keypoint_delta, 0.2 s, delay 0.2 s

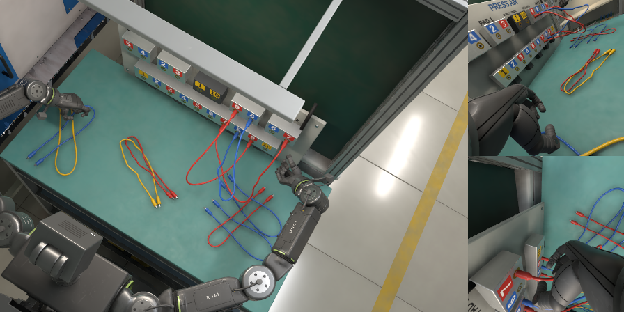R 347 1436 581, -41 -3 91, -3 100 2, 14, tips 14 21 90, 14 58 91, 5 37 63, -8 34 56, -18 33 50. L -336 1592 751, 12 98 -18, -95 5 -31, 14, tips 14 -21 90, 14 -58 91, 6 -37 62, -8 -34 55, -18 -33 50. Base. Camera 1710, 12 92 37, 99 -13 0

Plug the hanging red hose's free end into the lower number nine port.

R490501528500505500501496500t500501500i500500500m500500500r500500500l500500500 L500500501501501499501501499t500500500i500500500m500500500r500500500l501500499 B500500500
